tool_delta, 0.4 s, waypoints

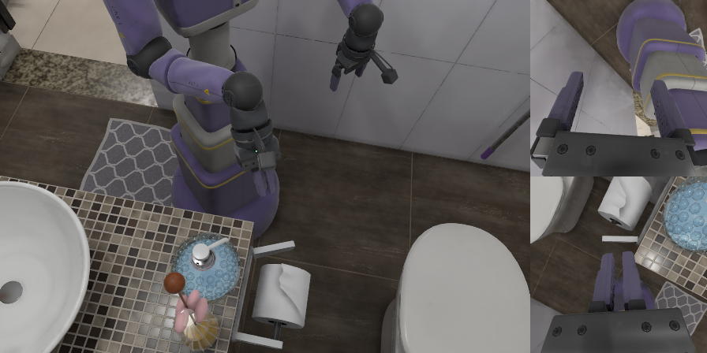R 26 674 311, 23 79 -57, -92 -1 -39, 8. L 223 776 647, 0 100 0, -82 0 -57, 68. Camera 1228, 3 90 44, 100 -4 0

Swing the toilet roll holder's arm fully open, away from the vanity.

R548464516496505505492 L500500500500500500500
